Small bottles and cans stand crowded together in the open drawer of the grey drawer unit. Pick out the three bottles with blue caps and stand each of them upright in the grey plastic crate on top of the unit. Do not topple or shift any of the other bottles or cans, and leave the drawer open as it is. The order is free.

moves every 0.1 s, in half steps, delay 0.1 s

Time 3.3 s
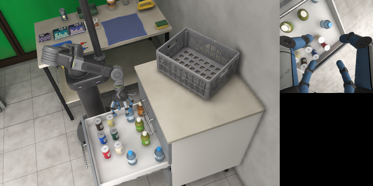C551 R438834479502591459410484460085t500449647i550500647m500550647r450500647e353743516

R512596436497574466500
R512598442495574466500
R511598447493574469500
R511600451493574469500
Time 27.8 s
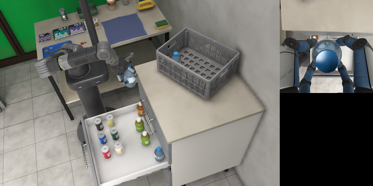C551 R454780512540591510462527412062t500462646i540500646m501540646r462500646e344751512

R562360498496520496500
R583376509495524492500
R605396519497526488500i472498490r529503489
R622424534498528484500
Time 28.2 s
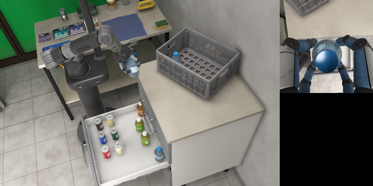C551 R463759511542591504453526415062t500462646i540500646m501540646r462500646e357741518

R635450542500530482500
R642474550502532480500
R644492553502532478500
R646504555502532476500
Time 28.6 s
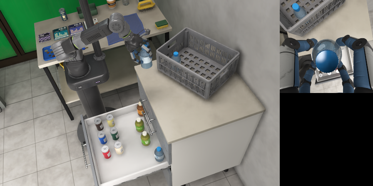C551 R484751517550587497443530424062t500462646i540500646m501540646r462501646e373737525

R647510557504532476500
R647514557504530476500
R647514559504530476500
R647514559504530476500
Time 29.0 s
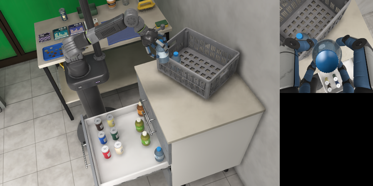C551 R507751526559580490435539435062t500462646i540500646m501540646r462501646e388737531

R647514559504530476500t500519494i472497490m497470488
R640514556504530476500
R628514551502528478500
R605514541502522482500
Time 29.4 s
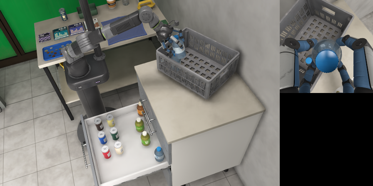C551 R529753534566573481431548447062t500462646i540500646m501540646r462500646e405741542

R580512532501516488500
R548508517501510492500
R525504509
hold
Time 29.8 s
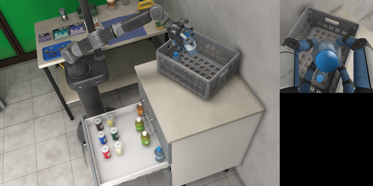C551 R541754539568569476430554453062t500462646i540500646m501540646r462500646e413745550

hold
hold
hold
R508520499
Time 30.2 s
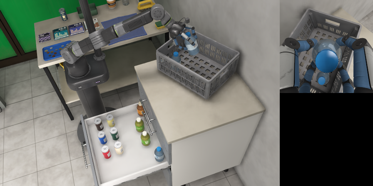C551 R542754539569568476430554454062t500462646i540500646m501540646r462500646e414746550

R516540496500500502500
R527570493500500504500
R535588492501500506500
R539602492503500508500
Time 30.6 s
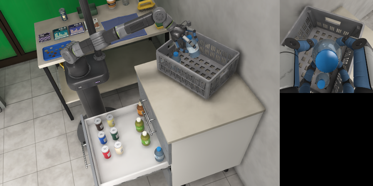C551 R545762538568569476429553454062t500462646i540500646m501540646r462500646e416749550

R537606492503500508500
R533608489503500508500
R529606489503500508500
R525604485503502508500
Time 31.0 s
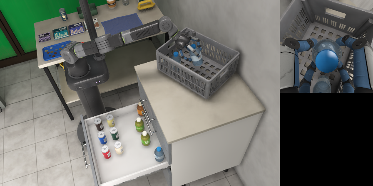C551 R550779537565573477427551454062t500462646i540500646m501540646r462500646e421757551

R521600488503502510500
R515590490
R509578493501500506500i472498490m496470488r529503488
R506562495
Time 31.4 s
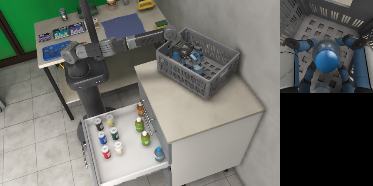C551 R553793535561576478424548456062t500462646i540500646m501540646r462500646e425763551

R502550498
R500532500
hold
hold
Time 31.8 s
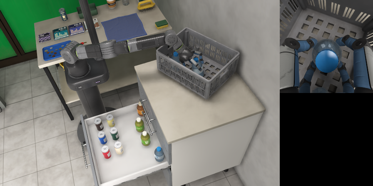C551 R553800535561576477424548455062t500462646i540500646m501540646r462500646e424765549

hold
R500502500
hold
Rt500515496i478499493m497477492r522502492
Rt500505499i492499498m499492498r508501498
Rt500499500i501500500m500501500r499500500
Rt500499500i501500500m500501500
Rt500499500i501500500m500502500r498500500
Rt500498500i501500500m499502500r498501500
Rt500495500i505500500m499506500r493501500
Rt500488500i512500500m499511500r488500500
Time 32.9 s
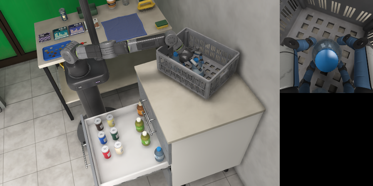C551 R553800535561576478424547455068t500458647i543500646m501543646r459500647e424765549

Rt500487500i512500500m500512500r487500500
Rt500491500
hold
Ri501500500m500502500
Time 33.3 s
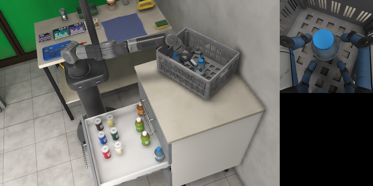C551 R553800535561576478424548455092t500445647i555500646m500554647r446500647e424765549

R500496500
R498480504
R497458508500500498500
R493430515500500496500
